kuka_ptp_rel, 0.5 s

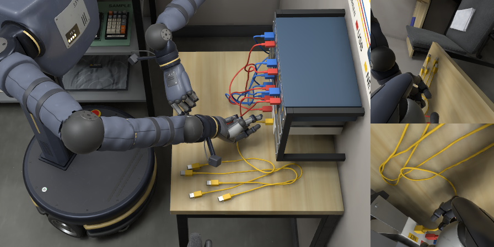R joints 100 23 -130 88 -23 -4 -44, 665 13 97, 66 75 6, -5 13 -99, 27, tips 15 18 124, 15 76 125, 6 44 77, -10 41 66, -21 39 58. L joints 77 29 -91 125 34 -71 26, 468 -4 79, 46 20 -87, -39 92 0, 15, tips 17 -25 106, 17 -68 108, 6 -43 74, -10 -40 66, -21 -39 59. Torso joints 646. Camera 886 -827 1394, -26 49 -84, 90 43 -3

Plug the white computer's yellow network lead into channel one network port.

R: PTP_REL {A1 -6.30, A2 15.77, A3 10.54, A4 6.77, A5 -11.85, A6 10.60, A7 -12.49}
R: GRIP(20.9)
R: SET_thumb({thumb_x 0.1, thumb_y 4.1, thumb_z 0.1})
R: SET_index({index_x 0.0, index_y -3.7, index_z 0.1})
R: SET_middle({middle_x 0.2, middle_y -0.1, middle_z -2.4})
L: PTP_REL {A1 -0.32, A2 -2.69, A3 0.11, A4 -2.98, A5 -0.33, A6 -0.48, A7 0.54}
L: GRIP(15.8)
